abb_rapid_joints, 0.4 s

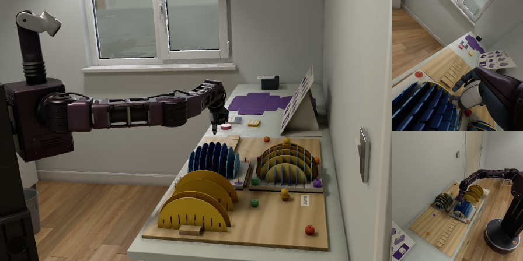R joints 86 30 -85 65 92 -55 -11, 644 -94 174, -1 0 -100, 72 69 -1, 1, tips 17 29 104, 18 51 105, 5 33 54, -8 32 49, -18 32 46. Torso joints 695. Base. Camera -277 -1426 683, 51 81 -30, 84 -54 -6
MoveAbsJ [86.0,30.3,-84.7,64.8,92.4,-55.4,-11.3], vmax, fine, tool0;
g_MoveTo 0.9;
Set_thumb [16.7,28.7,104.3];
Set_index [17.6,51.0,105.1];
Set_middle [4.6,33.4,53.6];
Set_ring [-8.1,31.8,49.3];
Set_little [-18.0,31.9,46.1];
Set_torso [694.8];
Set_base [0.0,0.0,0.0];

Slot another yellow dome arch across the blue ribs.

MoveAbsJ [87.0,51.6,-86.0,89.9,92.4,-56.2,-7.0], vmax, fine, tool0;
g_MoveTo 1.0;
Set_thumb [17.2,28.9,104.5];
Set_middle [4.7,33.4,53.5];
Set_ring [-8.1,32.1,49.1];
Set_little [-17.8,32.0,46.1];
Set_torso [690.8];
